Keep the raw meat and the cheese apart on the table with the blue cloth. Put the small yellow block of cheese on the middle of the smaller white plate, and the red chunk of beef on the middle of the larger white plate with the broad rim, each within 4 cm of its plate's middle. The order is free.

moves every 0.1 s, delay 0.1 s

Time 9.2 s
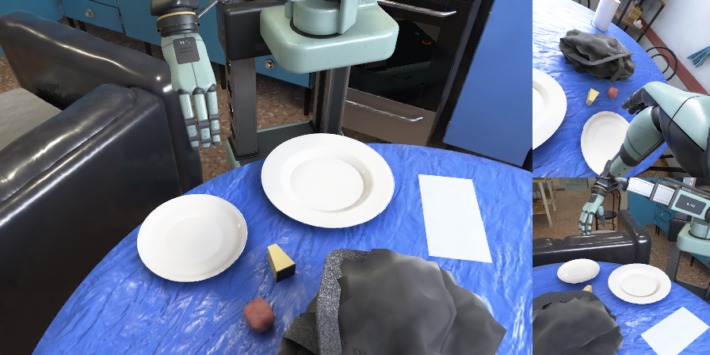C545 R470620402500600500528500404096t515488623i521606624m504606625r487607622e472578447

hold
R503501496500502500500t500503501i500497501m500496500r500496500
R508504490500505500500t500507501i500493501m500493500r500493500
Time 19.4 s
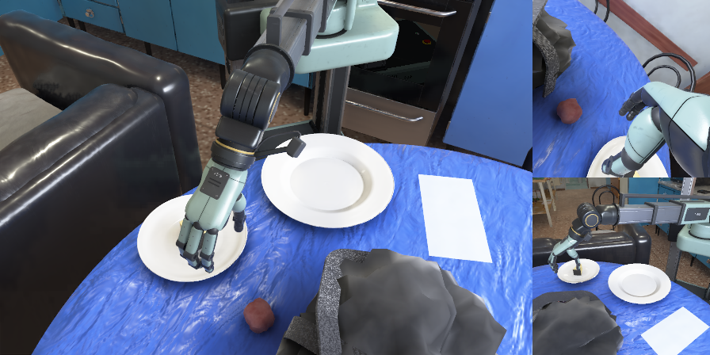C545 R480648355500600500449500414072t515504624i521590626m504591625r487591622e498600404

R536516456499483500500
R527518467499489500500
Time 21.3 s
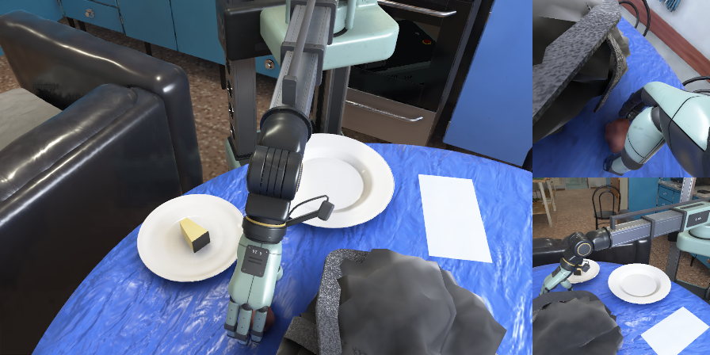C545 R494667338500600500469500405067t515506624i521588626m504589625r487589622e504616390

Rt500509500i500492500m500492500r500492500
Rt500511500i500490500m500490500r500490500
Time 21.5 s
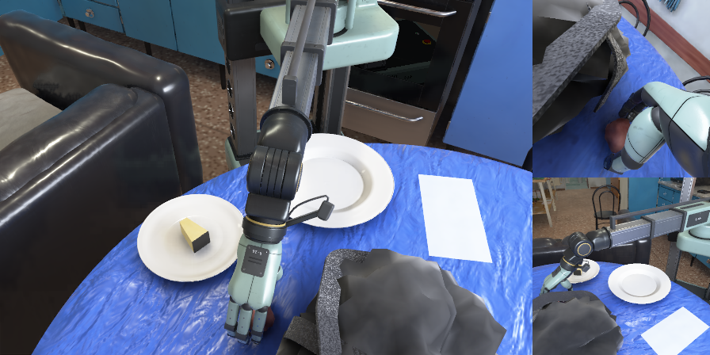C545 R494667338500600500469500405061t515510624i521586626m504586625r487586622e504616390

Rt500499500i500493500m500493500
Rt500504500i500498500m500499500r500495500
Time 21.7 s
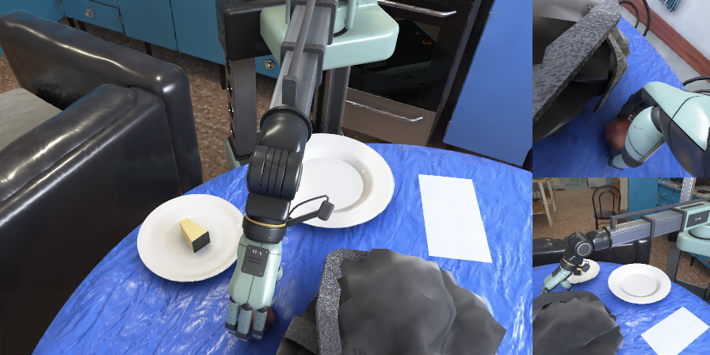C545 R494667338500600500469500405048t515516625i521579626m504579625r487580622e504616390

Rt501510498i500495499m500498499r500496500
Rt501519497i500492499m500496499
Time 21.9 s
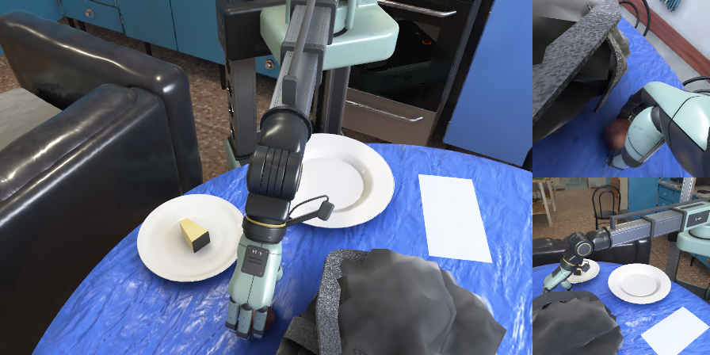C545 R494667338500600500469500405048t515515625i521578626m504579625r487577622e504616390

Ri500491499m500495499r500497500
Rt501515497i500490498m500493499r500496500
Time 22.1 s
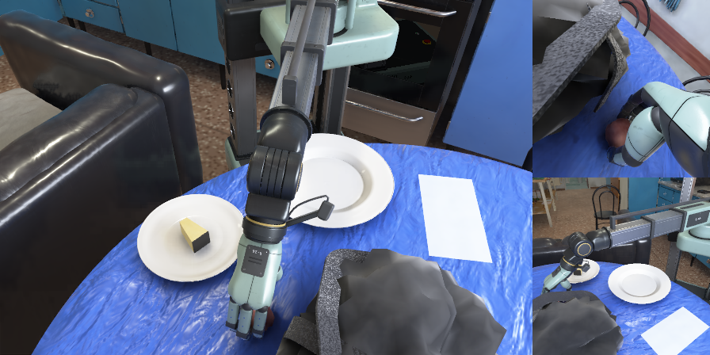C545 R494667338500600500469500405042t515520624i521577625m504578625r487575622e504616390

Ri499489498m500493499
R500494500t501515497i499489498m500493499r500497500
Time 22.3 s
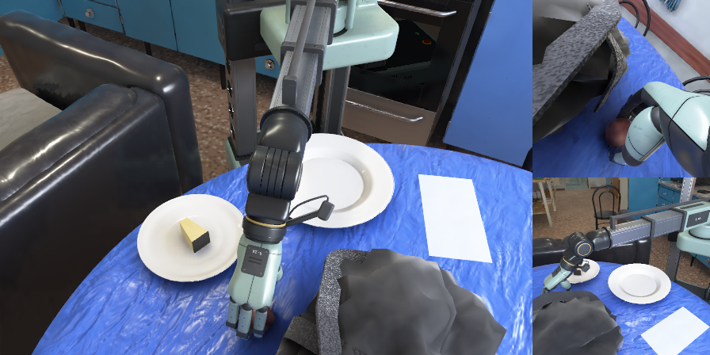C545 R494667338500600500469500405041t515521624i521576625m504577625r487573622e504616390

R500488500
R500479500
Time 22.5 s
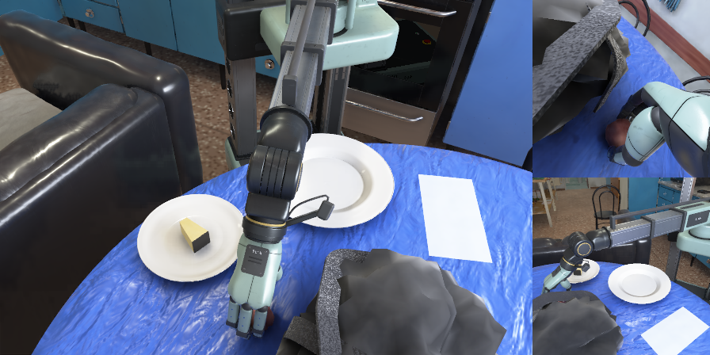C545 R494667338500600500469500405040t515521624i521576625m504576625r487571622e504616390

R500472499
R500470499
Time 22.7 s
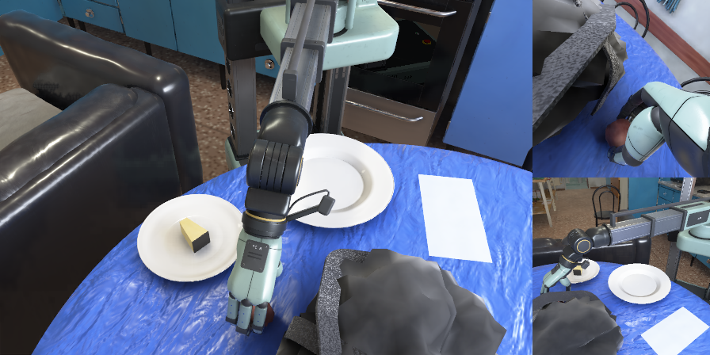C545 R494663338500600500469500405040t515521624i521576625m504576625r487571622e504614390

R500473500
R501482500
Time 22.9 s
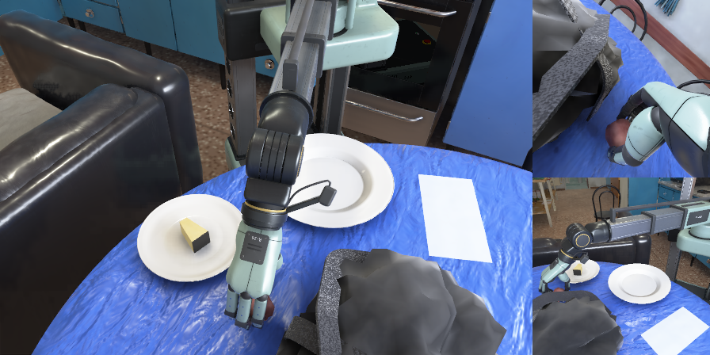C545 R494658338500600500469500405040t515520624i521575625m504576625r487571622e504609389

hold
hold
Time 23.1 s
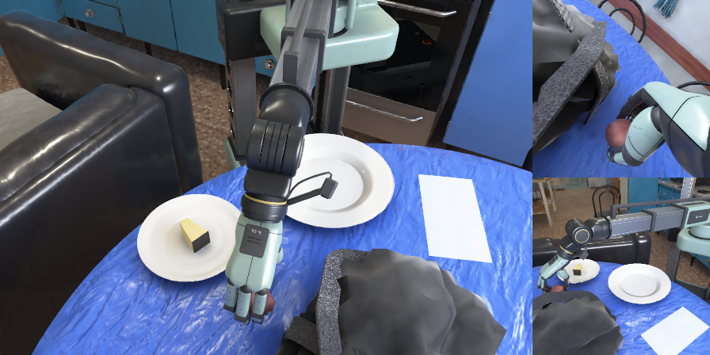C545 R494655338500600500469500405040t515520624i521575625m504576625r487571622e504606390

R500499500
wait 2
R505496510500501500500
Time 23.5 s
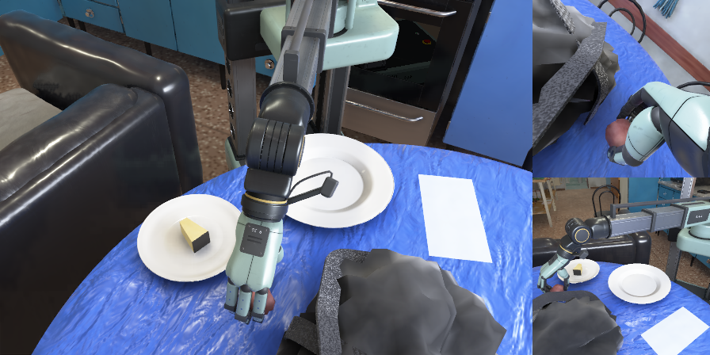C545 R494655338500600500469500405040t515520624i521575625m504576625r487571622e504606390

R511493523500502500500
R519491541500504500500
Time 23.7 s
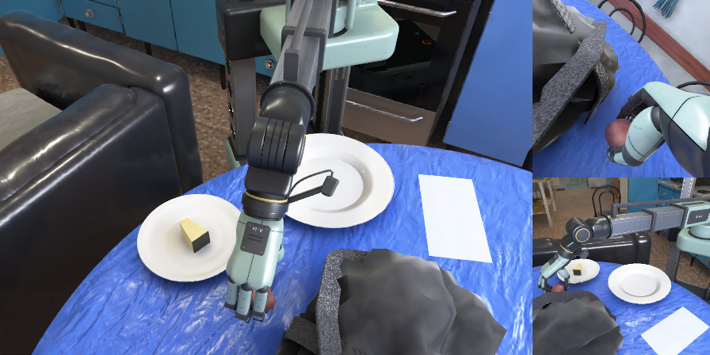C545 R495655339500600500469500405040t515520624i521575625m504576625r487571622e504606390

R524492554500505500500
R528495562500507500500
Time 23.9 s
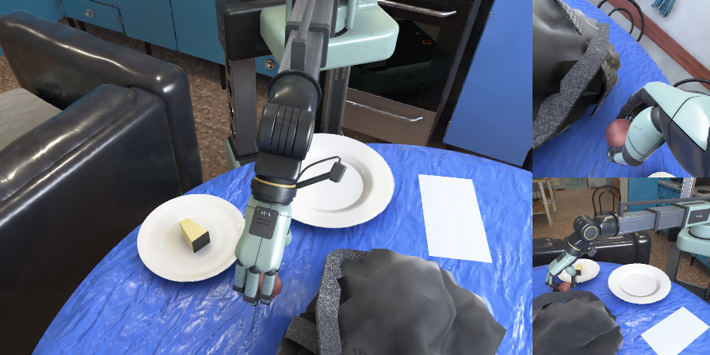C545 R498653346500600500466500406040t515520624i521575625m504576625r487571622e507604396

R529497566500508500500
R530499566500508500500
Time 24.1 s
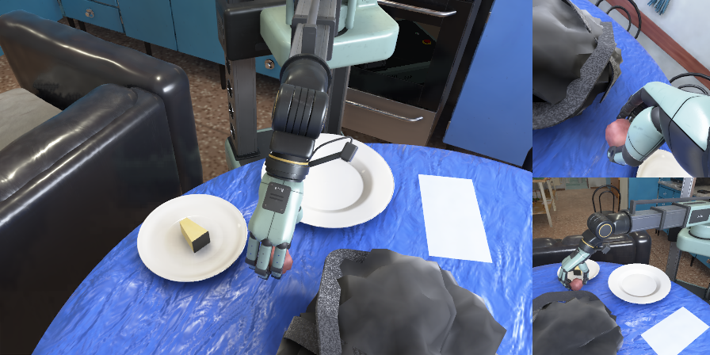C545 R503652357500600500463500407040t515520624i521575625m504576625r487571622e512604406

R529501566500508500500
R530503565500509500500
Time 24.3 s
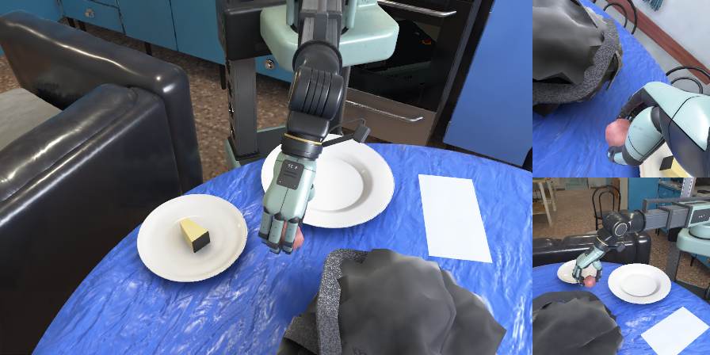C545 R508652368500600499458500409040t515520624i521575625m504576625r487571622e518604417

R530505565501509500500
R530507565501508500500
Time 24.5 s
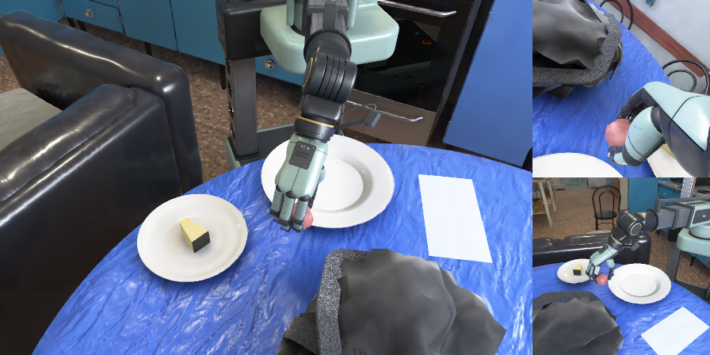C545 R513653379500600499454499411040t515520624i521575625m504576625r487571622e523605428

R529509565501507500500
R528514564500505500500
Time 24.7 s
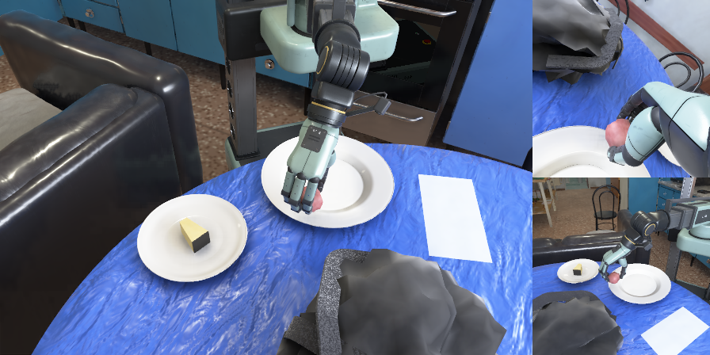C545 R518654390500600500449500414040t515520624i521575625m504576625r487571622e529606438

R527518560500504500500
R522521548
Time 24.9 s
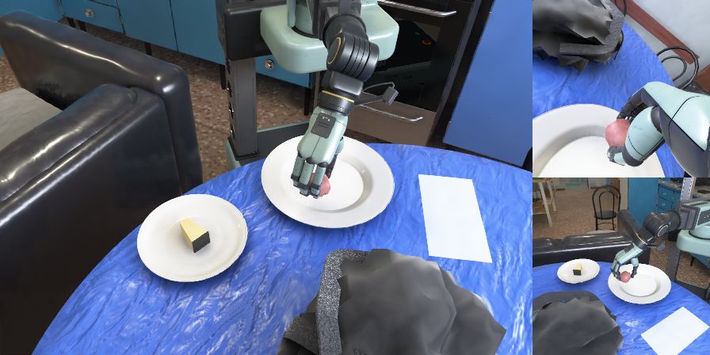C545 R523656401500600499447499415040t515520624i521575625m504576625r487571622e533607449

R516521534
R509519519
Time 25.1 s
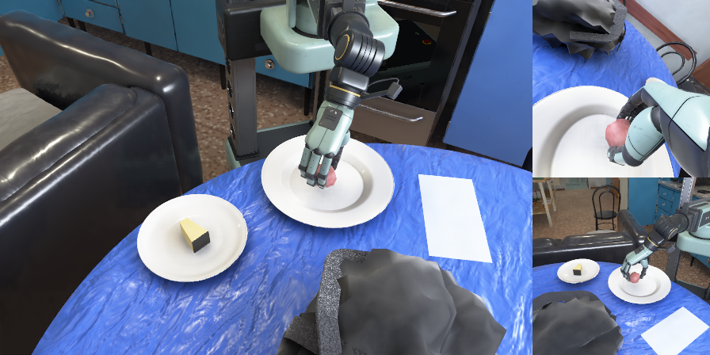C545 R527660409499600499446499416040t515520624i521575625m504576625r487571622e537610458

R505516510
R502511504
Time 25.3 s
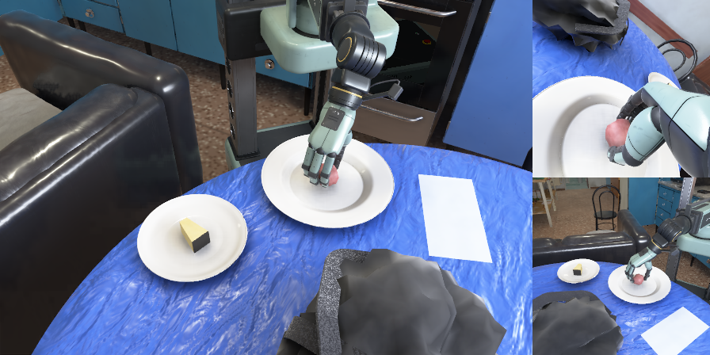C545 R528663412500600499445499416040t515520624i521575625m504576625r487571622e539613462

R501507501t501512498i500493499m501496499
Rt500504500i500498500m500499500
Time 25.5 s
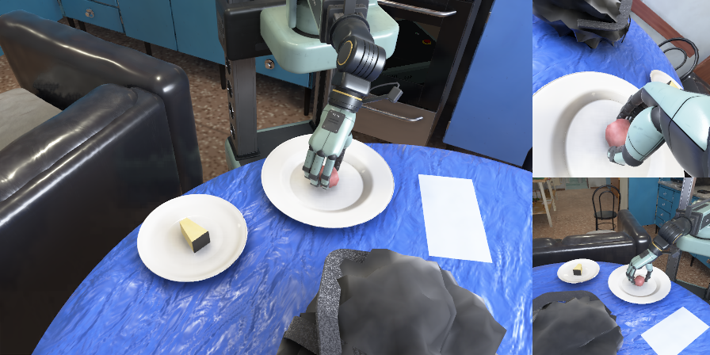C545 R529665413500600499445499416040t515520624i521575625m504576625r487571622e539615463

Rt500499500i500501500m500501500
Rr500501500
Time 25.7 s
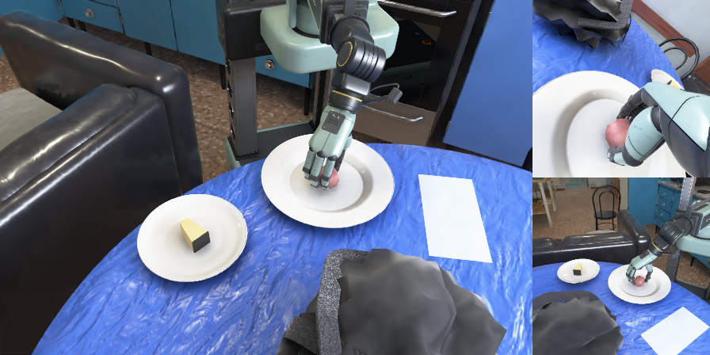C545 R529666413500600499445499416041t515520624i521576625m504576625r487571622e539615463

Rt500499500i500501500m500501500r500502500
Rm500501500
